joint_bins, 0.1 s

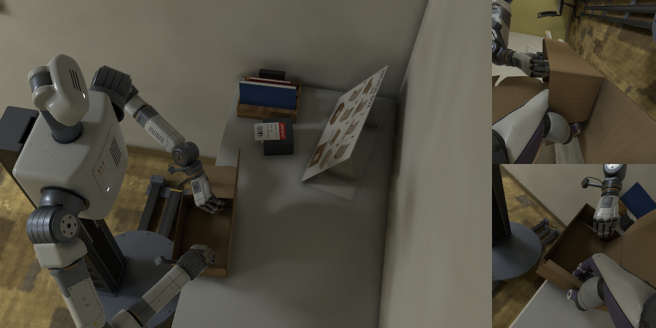R joints 25 39 -61 109 57 -67 -41, 353 -95 47, 2 -18 -98, -10 98 -18, 8, tips 15 35 123, 20 58 125, 4 58 124, -12 61 121, -28 57 110. L joints -23 34 -23 114 44 -27 -85, 362 153 20, 66 3 -75, -6 100 -1, 0, tips 16 -38 124, 22 -50 124, 5 -50 126, -12 -50 120, -27 -49 109. Torso joints 770. Camera 686 -720 1793, -13 51 -85, 98 20 -3

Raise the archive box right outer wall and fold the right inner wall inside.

128 128 128 127 128 129 127 0 128 128 128 128 128 128 128 128 128 128 128 128 128 128 128 128 128 128 128 128 128 128 0 128 128 128 128 128 128 128 128 128 128 128 128 128 128 128 128
